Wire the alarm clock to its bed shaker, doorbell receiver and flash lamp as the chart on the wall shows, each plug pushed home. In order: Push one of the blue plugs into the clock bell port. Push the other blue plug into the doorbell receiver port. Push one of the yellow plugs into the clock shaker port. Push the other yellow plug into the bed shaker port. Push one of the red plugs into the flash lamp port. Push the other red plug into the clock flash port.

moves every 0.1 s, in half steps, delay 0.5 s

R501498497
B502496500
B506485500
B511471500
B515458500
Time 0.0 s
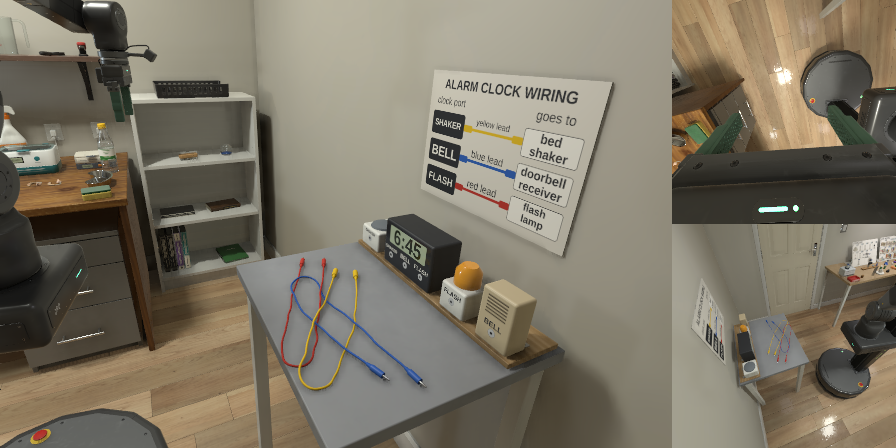C523 R360540516500600500529500404110e346446431

B518451500
B520449500
B519452500
R499502503 B515460500
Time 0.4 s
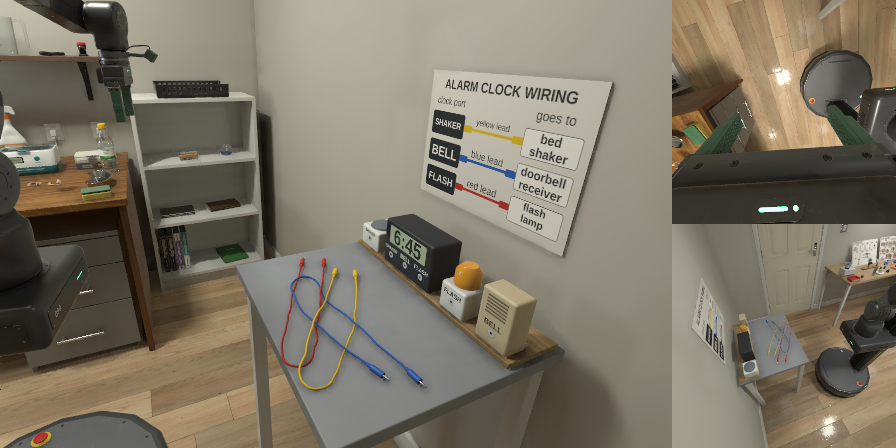C523 R363541512500600499530499404110e348445429

B511471500
B506485500
hold
hold
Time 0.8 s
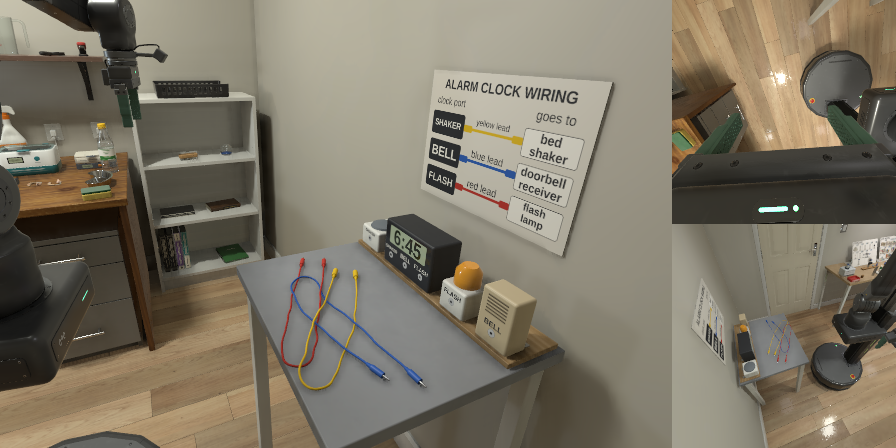C523 R377540493500600500529500404110e361445412

hold
hold
R504500495500500500460
R512504489500502500460
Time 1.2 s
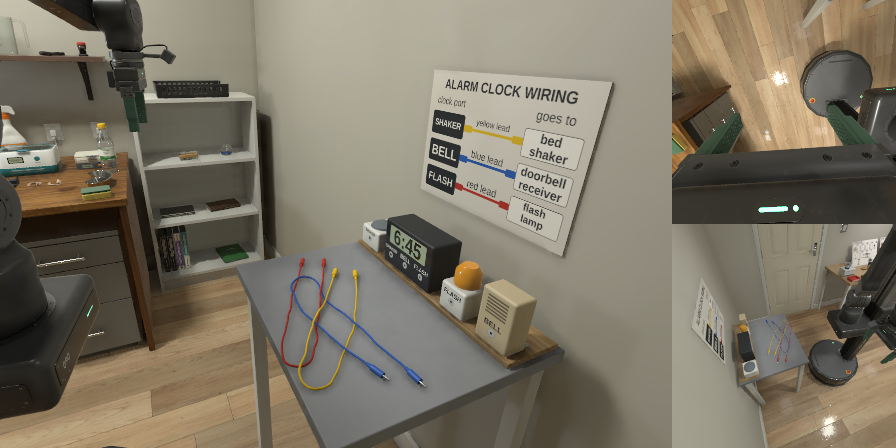C523 R385540485500600500530500404110e370446401

R528510480501506497460
R550520463502512495500
R572532448502518495500
R588538440502520492460
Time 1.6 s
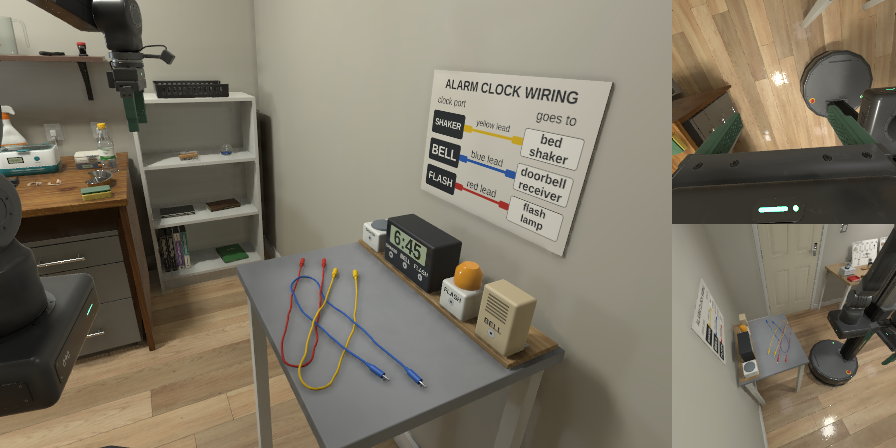C523 R384541485500600500530500404110e370446401

R594540434501522490460
R596542430501522490460
R597542432501522490460
R599542431500524491480
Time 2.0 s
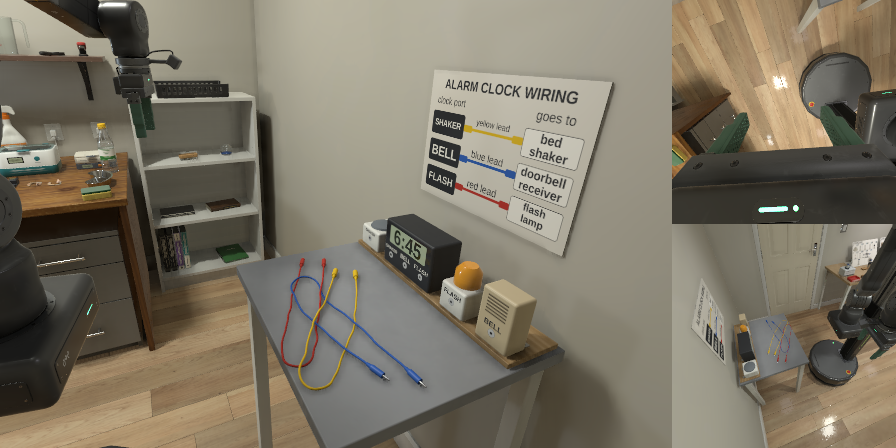C523 R395545478503600500521500402070e372445398

R598542429500524491500
R596542430499522489500
R596542430499522489500
R597542432499522489500
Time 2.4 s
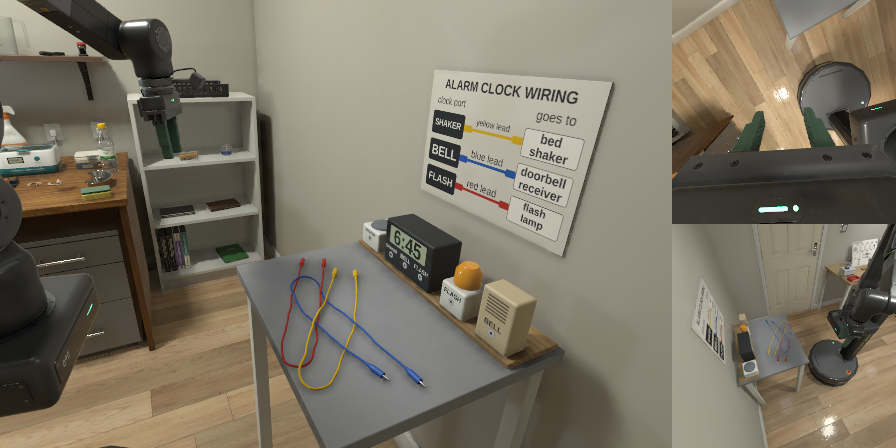C523 R415555463509600501504500400030e376444395

R596542430499524489500
R596542430499524489500
R598542429497522490500
R598542429497522490500
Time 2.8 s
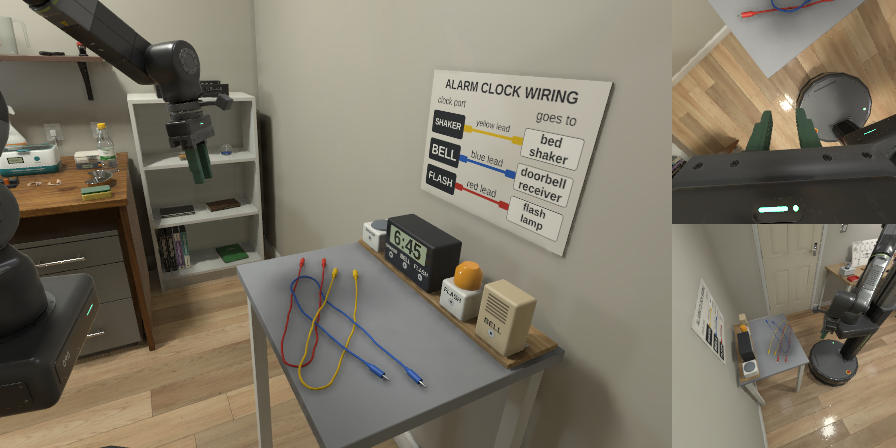C523 R437564448515599498487500401029e382445397

R596542430496522489500
R596542430494522490500
R596542430495524491500
R596540430495524491500
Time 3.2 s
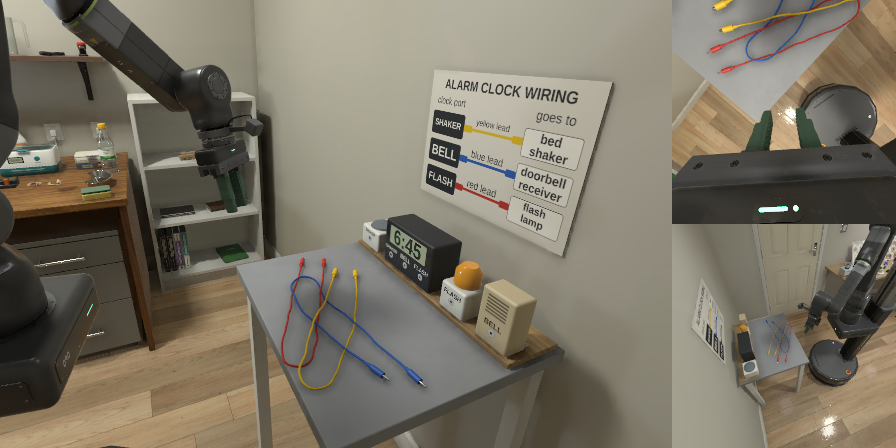C523 R458574432521598493469500405029e395449401

R596540430495522491500
R596542430494522490500
R596542430494524490500
R595540428495524491500
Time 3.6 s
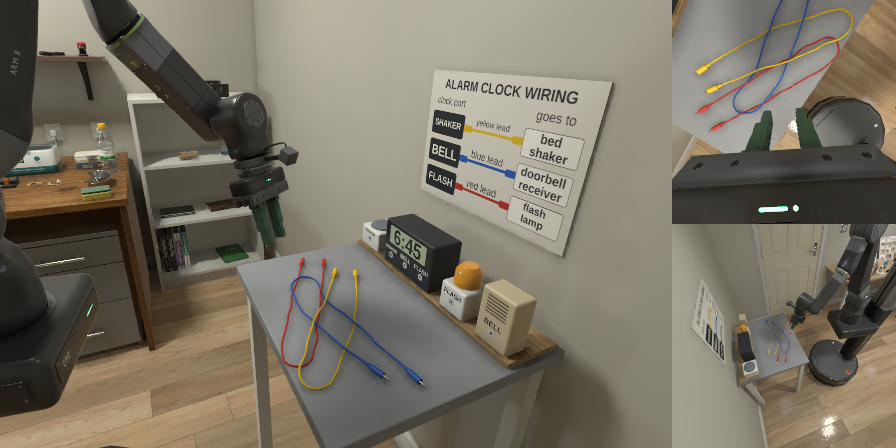C523 R479583417525596486453500412029e412455404

R595540428493522492500
R593540429493522492500
R594542431493522492500
R593542432493522492500
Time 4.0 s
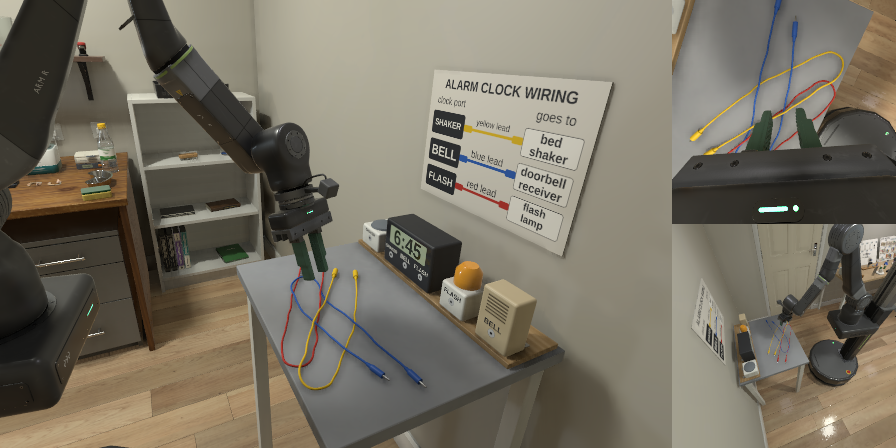C523 R500593401527594478438500421029e430465403

R589540434493522492500
R573540446494518494500
R552538462494512494500
R529528479495506496500
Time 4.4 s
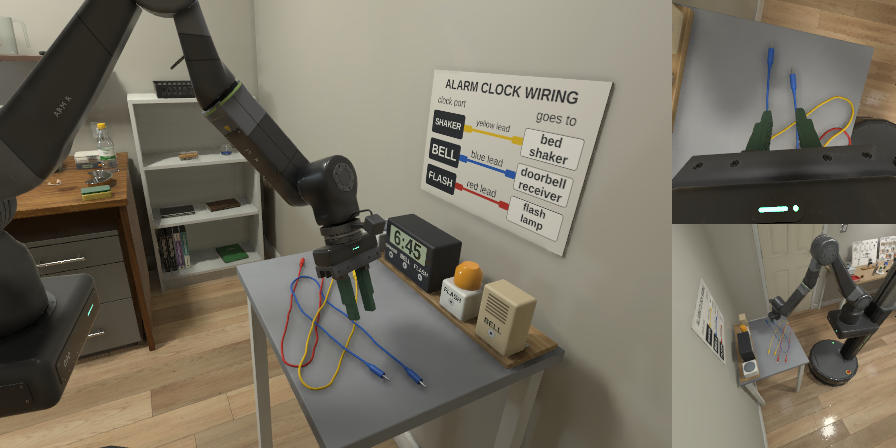C523 R521602385527591469426499433029e447478398

R512518493
R503508498499502498500
hold
hold
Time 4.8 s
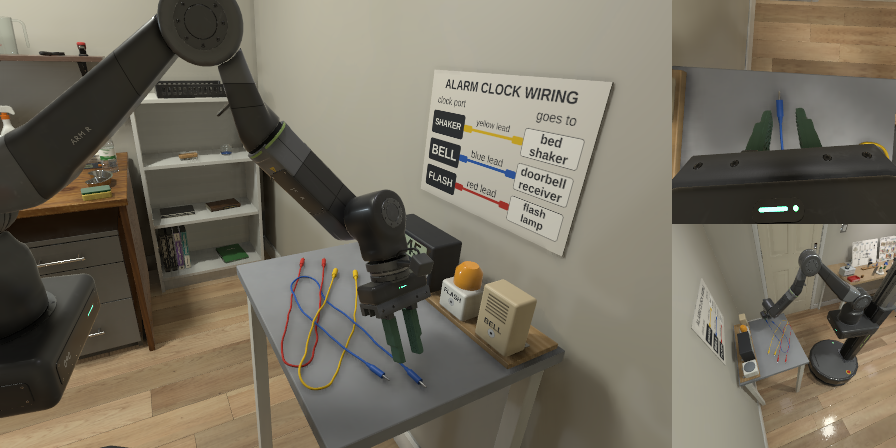C523 R537612373526589462417500444029e459492394

hold
hold
hold
R498496501
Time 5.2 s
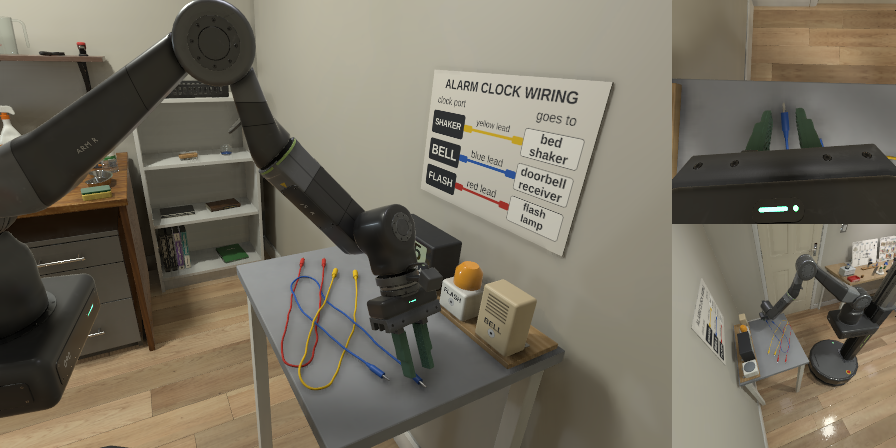C523 R539614372526588461416500445029e461495394

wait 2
R497498499
hold
R497500502
R492506507
R490512510
R492516507
R497518502
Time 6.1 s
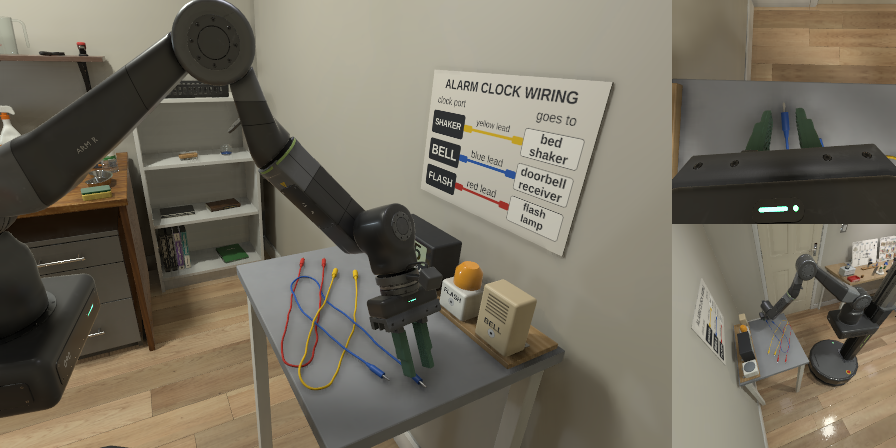C523 R538614372526588461416500445029e461495394

R498512501
hold
hold
R497498499500500500471
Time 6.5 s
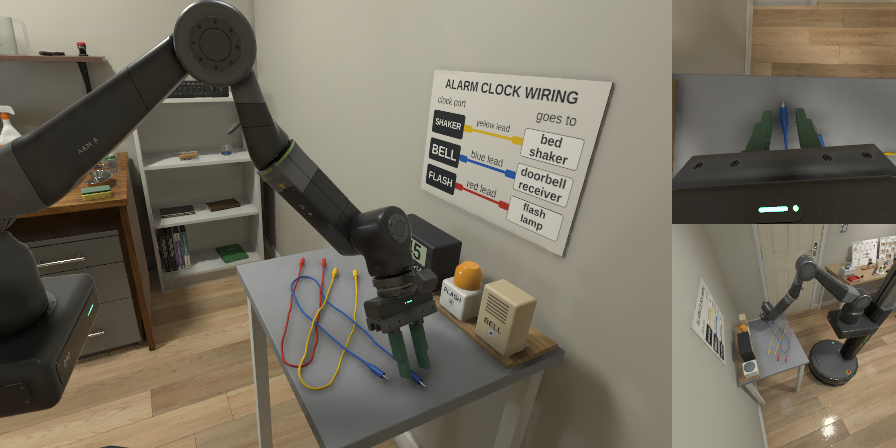C523 R537616373526588461416500445029e461496395

hold
hold
hold
hold
hold
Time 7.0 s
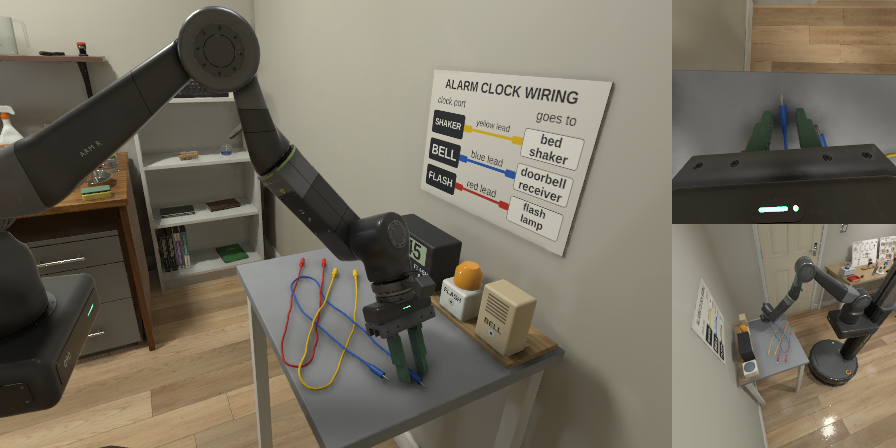C523 R537618374526588461416500445029e462497395

hold
hold
hold
R498486501
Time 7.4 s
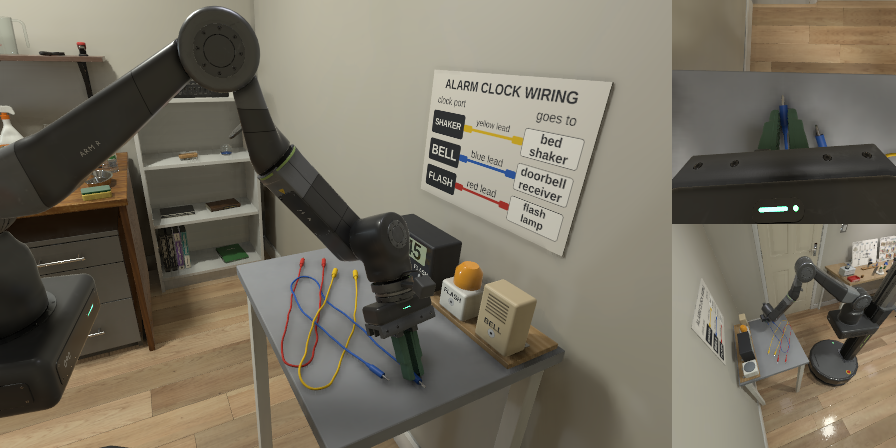C523 R537618374526588461416500445010e462497395

R498472501
R498458508500494500500
R497448523500486500500
R492456548500472500500
R491470569500458500500
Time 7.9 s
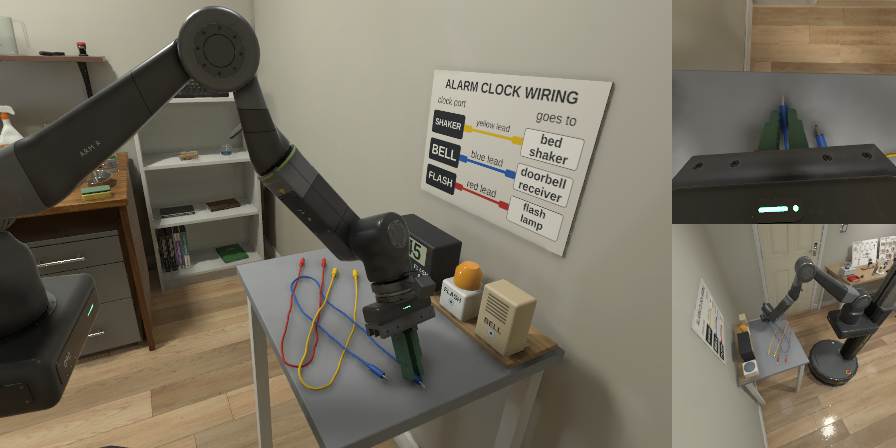C523 R537618374526588461416500445010e462497395

R488486589500446500500
R486496602503438501500
R484498607503434501500
R484498607500434500500
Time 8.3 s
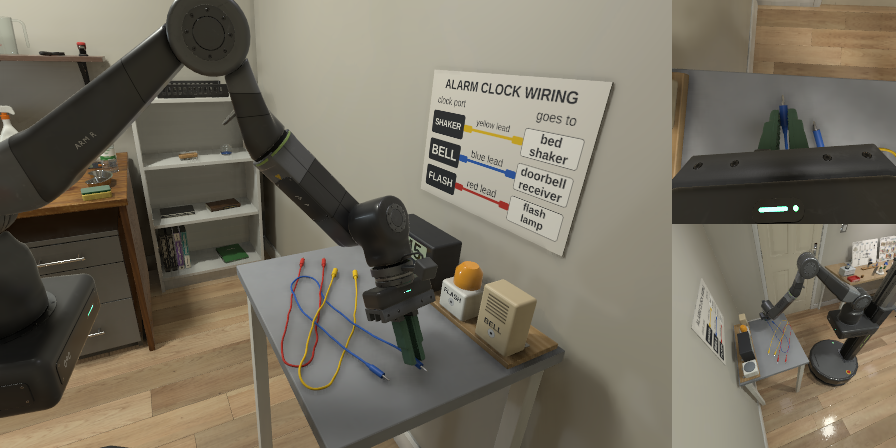C523 R537609377529588463421500438010e457489396

R483498608500434500500
R480500607502434499500
R481500602502438499500
R481500598501440502500
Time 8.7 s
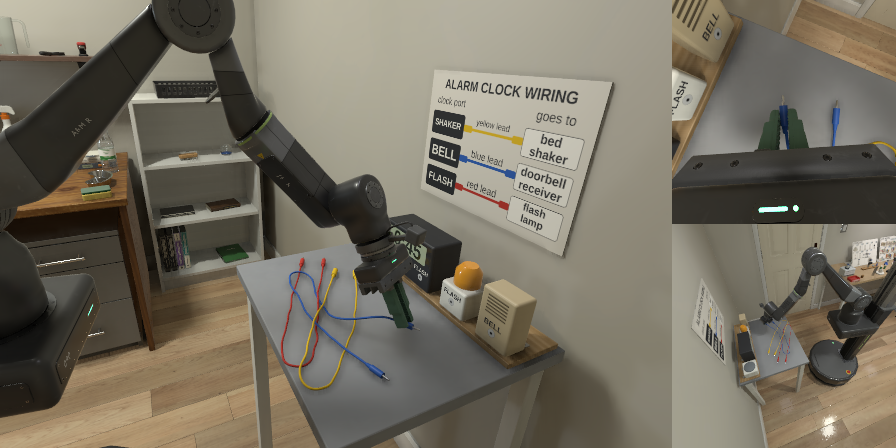C523 R535606398541589478454500411010e451485403

R487502592501446502500
R497504584500452500500
R509508566500466500500
R520510544500482500500
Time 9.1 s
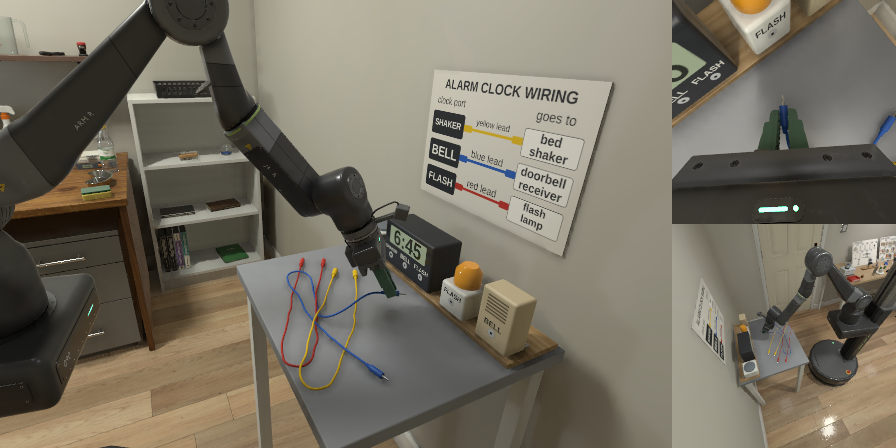C523 R531606422547588501503500400010e447483410

R521510525500492500500
R518506511
R508502502
hold
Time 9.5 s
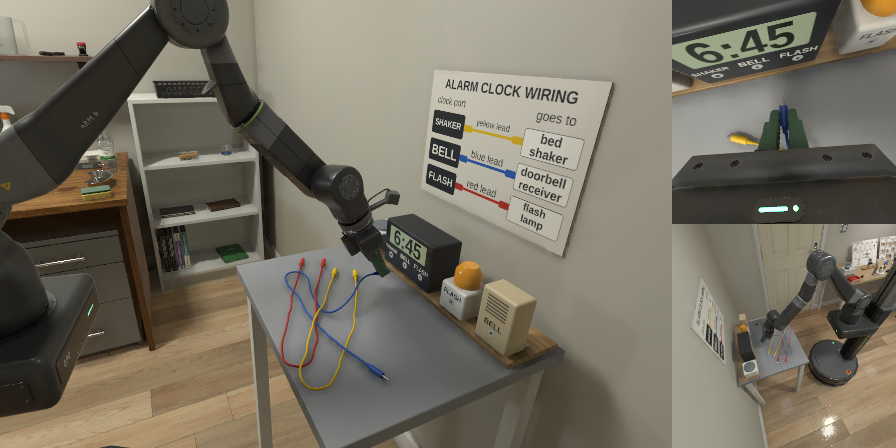C523 R530607442543588519540500408010e446486416

hold
R499498498
hold
hold
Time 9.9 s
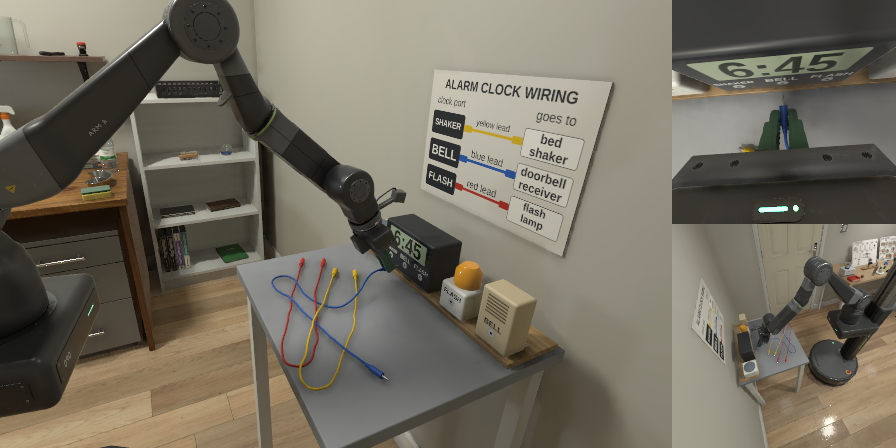C523 R534610447541589521545500411010e449490418

R499498498
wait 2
R508498502
R517498506
R517498506
R516498507502498499500
R517498509
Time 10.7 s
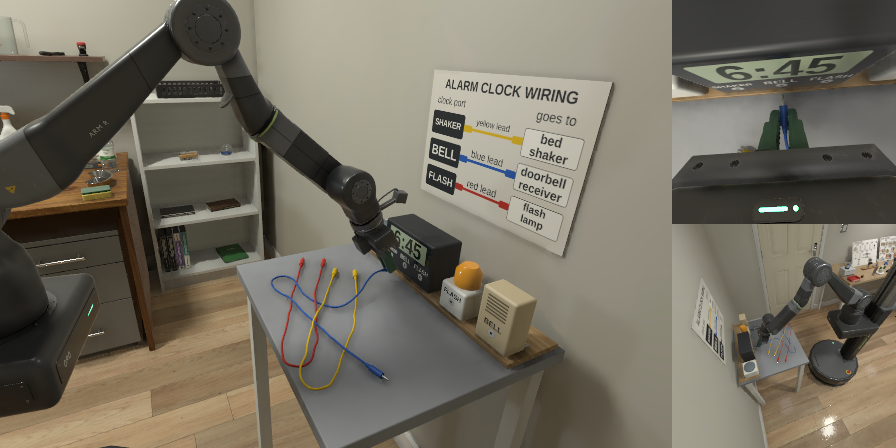C523 R535610447542588521545500411010e449490418

R521496509501500497500
R517496506
R516496507
hold
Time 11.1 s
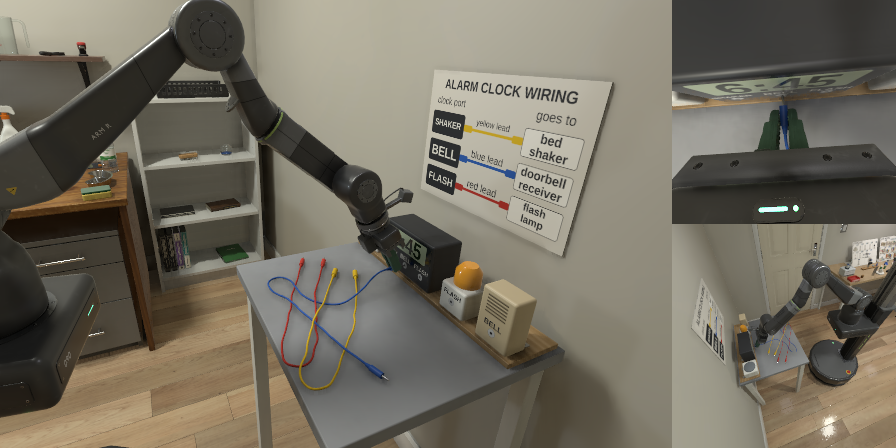C523 R538610448541588522546500411010e450493418

hold
R502496499
R495496496501500497500
R494496494
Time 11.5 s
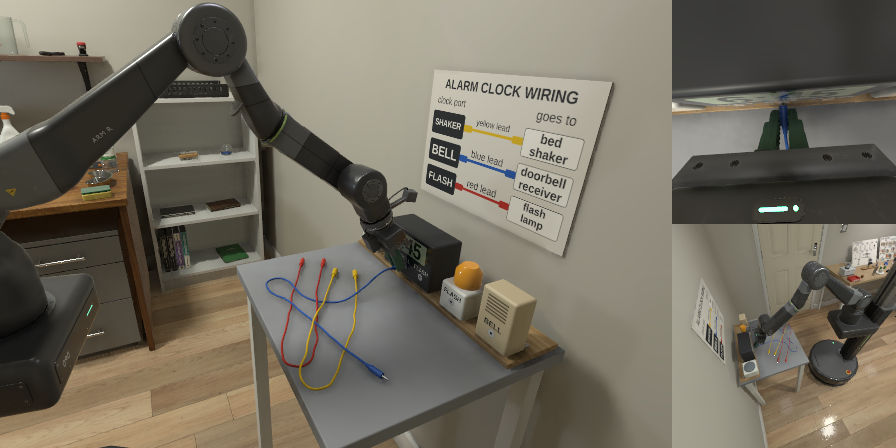C523 R541610449541589521546500411010e451495419

R495496496500500500500
hold
R495496496
R495496496500502500517
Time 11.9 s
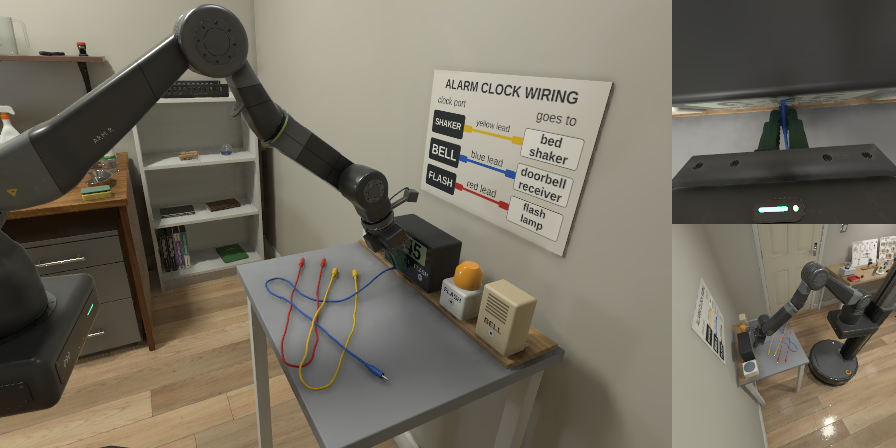C523 R541610450541588522546500411010e451495419

hold
hold
hold
hold
hold
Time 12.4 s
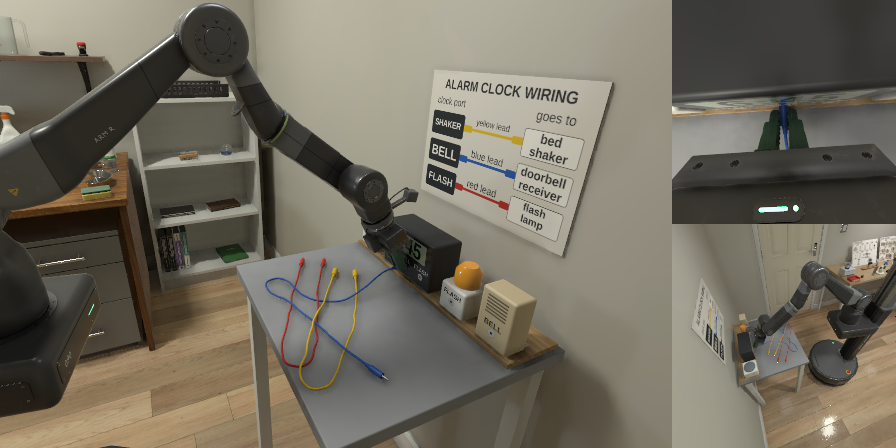C523 R541610450542588522546500411010e451494419

R497498499
R493490495
R485478490
R478464480500504500500
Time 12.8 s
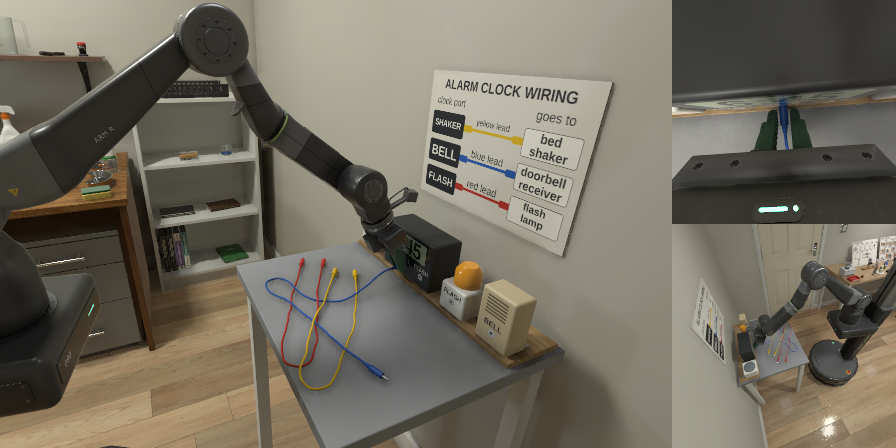C523 R540610449542588521545500411026e451494419

R470460466500510500503
R470466441500522500500
R472478417500536500500
R477492398500550500500
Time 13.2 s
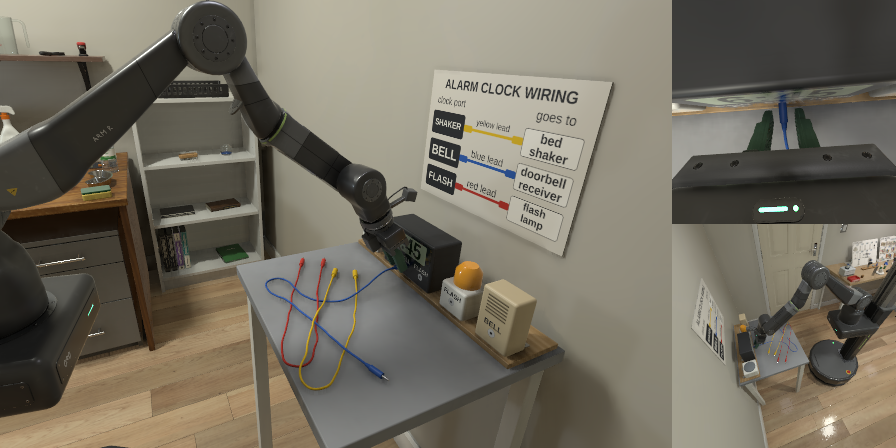C523 R539608448542588521545500411027e449491418

R479504385500558500500
R481512380500560500500
R481510380500562500500
R479510381500562500500
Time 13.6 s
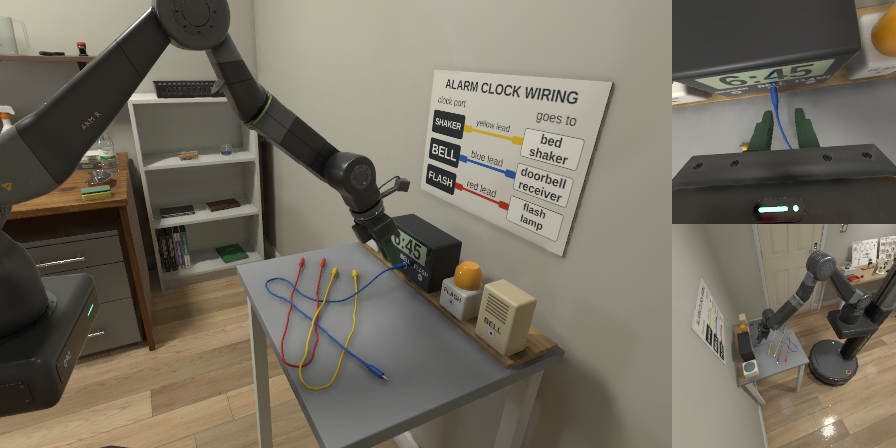C523 R534601441543588517537500407027e445484415

R479510381499562498500
R478510384499560498500
R478512391500556500500
R482518411500546500500
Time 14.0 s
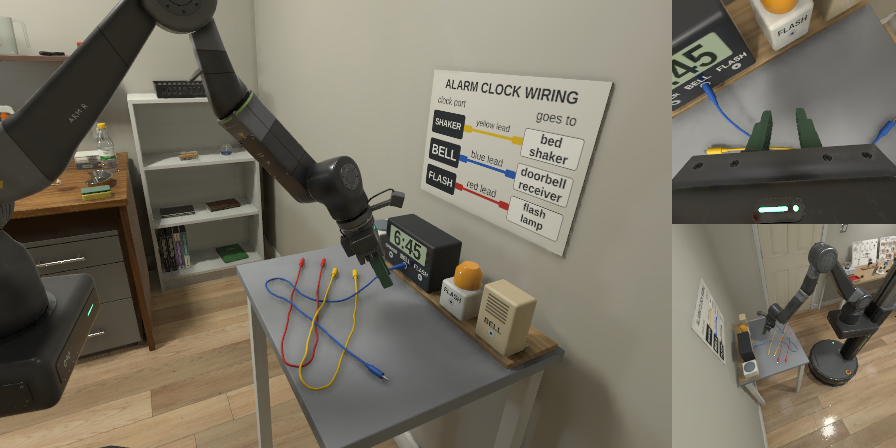C523 R529602413546589496491500400030e446479404

R487522436500534500500
R492518465500518500500
R495512487499506498500
R496506497
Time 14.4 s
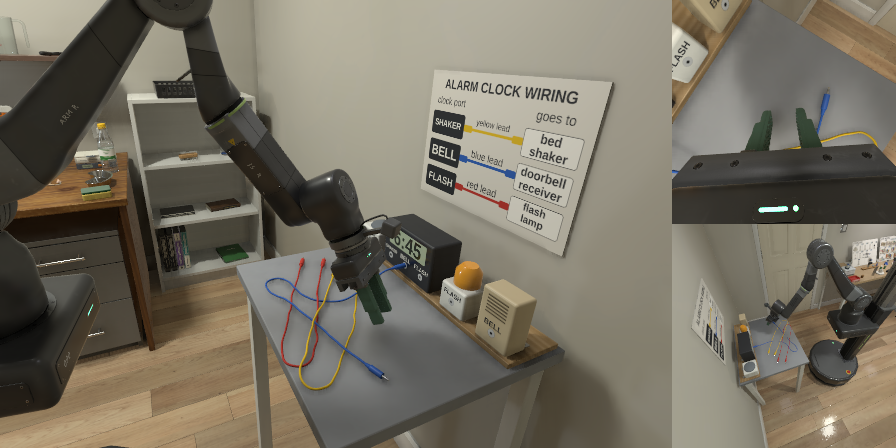C523 R524605387540588475447500415030e449479395

R497502499500502500500
R498498501
hold
R498500501
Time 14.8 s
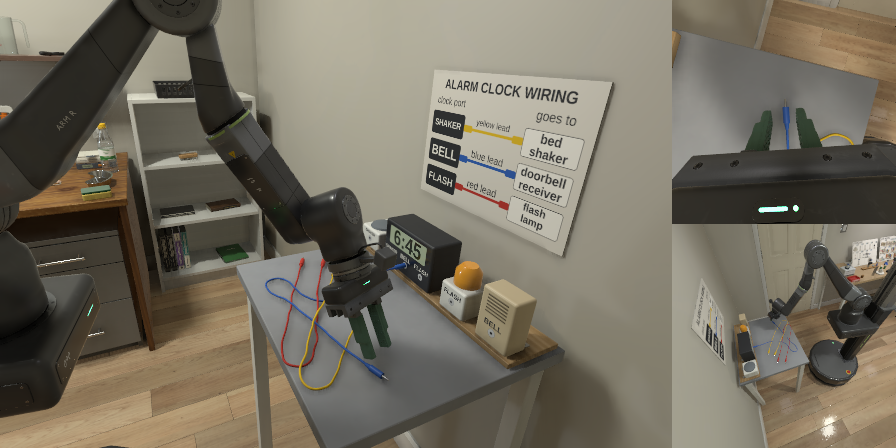C523 R522609376534589468431500428030e452482392

R500510500
R500522500
R498528501
R498530501
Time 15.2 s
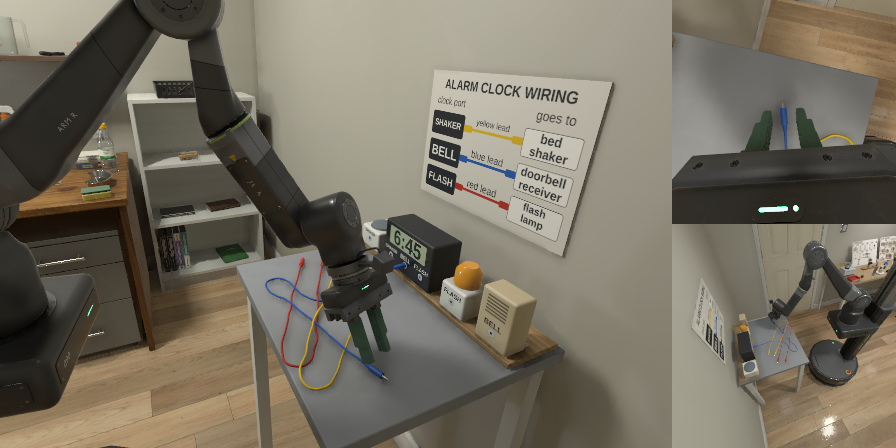C523 R522610375533588467430500429030e452482392

R498524501
R498518501
hold
hold
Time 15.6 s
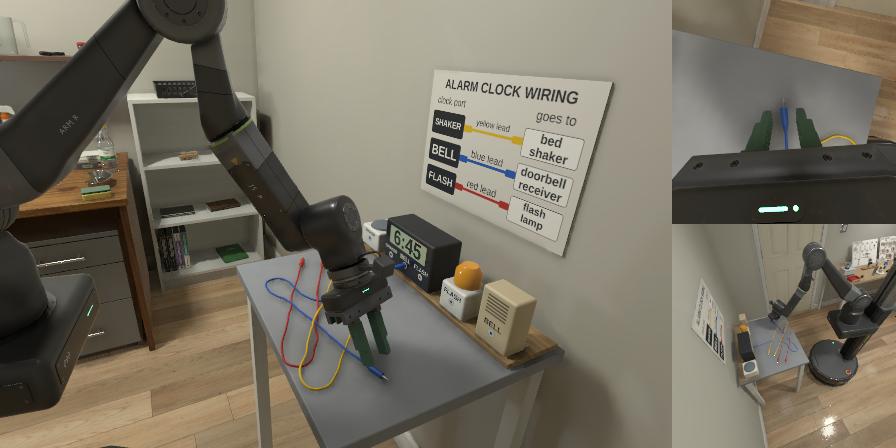C523 R522612375533588467430500429030e453484392

R497498499
R497500499500500500470
hold
hold
